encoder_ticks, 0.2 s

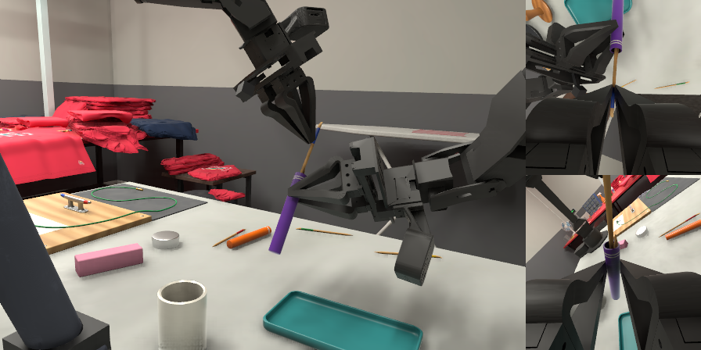R joints 41 16 119 101 57 83, 293 -44 135, -16 95 -26, 82 -2 -58, 14. L joints 61 21 71 0 55 33, 335 -35 209, 26 -49 -83, 51 80 -31, 3. Camera -141 -219 256, 87 45 -20, 47 -88 3
2516,2230,3398,3203,2698,2991,14,2746,2284,2855,2054,2670,2425,3

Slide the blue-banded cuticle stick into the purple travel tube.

2516,2230,3398,3203,2698,2991,10,2758,2270,2904,2041,2631,2448,0
